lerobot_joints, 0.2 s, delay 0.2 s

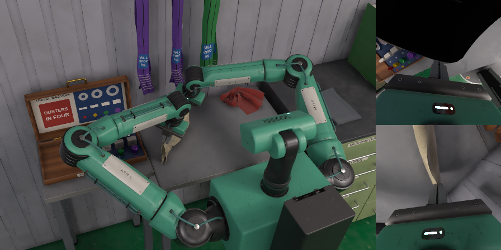R joints 113 13 -104 88 -84 77 -61, 641 21 112, 30 1 -96, 68 70 22, 2. L joints 121 39 -105 119 100 -87 32, 503 160 116, 19 13 -97, -69 -69 -22, 2. Torso joints 461. Base. Camera -528 554 1282, 65 -30 -70, -40 -92 3
{"right_j1.pos": 112.9, "right_j2.pos": 13.1, "right_j3.pos": -103.7, "right_j4.pos": 87.6, "right_j5.pos": -84.0, "right_j6.pos": 77.4, "right_j7.pos": -61.0, "right_grip.pos": 2, "left_j1.pos": 120.6, "left_j2.pos": 38.7, "left_j3.pos": -105.5, "left_j4.pos": 119.4, "left_j5.pos": 100.0, "left_j6.pos": -87.2, "left_j7.pos": 31.8, "left_grip.pos": 2, "t1.pos": 460.6, "forward.pos": 0.0, "left.pos": 0.0, "turn_left.pos": 0.0}

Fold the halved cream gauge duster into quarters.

{"right_j1.pos": 111.8, "right_j2.pos": 17.7, "right_j3.pos": -105.3, "right_j4.pos": 95.7, "right_j5.pos": -86.2, "right_j6.pos": 74.7, "right_j7.pos": -57.7, "right_grip.pos": 0, "left_j1.pos": 118.1, "left_j2.pos": 35.8, "left_j3.pos": -106.0, "left_j4.pos": 123.3, "left_j5.pos": 97.6, "left_j6.pos": -84.9, "left_j7.pos": 38.7, "left_grip.pos": 0, "t1.pos": 460.6, "forward.pos": 0.0, "left.pos": 0.2, "turn_left.pos": 0.0}
